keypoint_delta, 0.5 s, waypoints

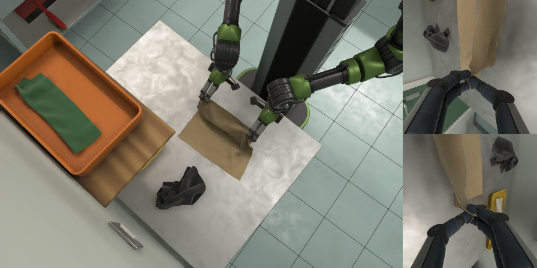R 11 1216 499, -44 75 -50, -46 -66 -60, 0, tips 0 -4 145, 12 3 147, -12 3 147. L 180 1216 353, -43 75 -50, 52 66 54, 0, tips 0 6 145, 12 -7 147, -12 -4 146. Base. Camera 2141, 0 96 28, 100 0 0

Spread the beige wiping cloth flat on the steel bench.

R516521522503502498503502498t500525485i500480489m500480489 L518521519501502502500502501t500476486i500521489m500519490 B500500500
